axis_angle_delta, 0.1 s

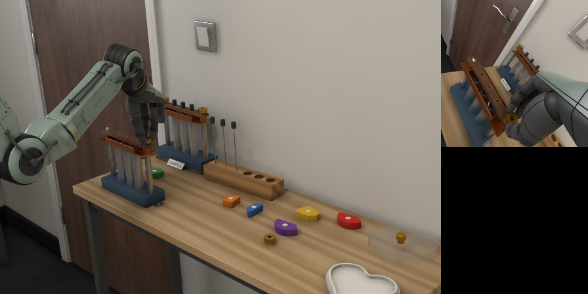R 621 233 195, 0 0 -100, 79 61 0, 17, tips 16 36 148, 30 73 149, 8 73 150, -14 50 69. Base. Camera -97 -1155 749, 53 77 -36, 81 -58 -5

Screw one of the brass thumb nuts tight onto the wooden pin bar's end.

position: 0.0 -0.1 0.0; rotation: -0.03 0.00 -1.00 18.0; gripper: 0.0; thumb: 0.8 2.7 -1.0; index: -0.2 -0.9 -0.3; middle: -0.1 -1.7 -0.7; ring: 0.0 0.1 -0.2
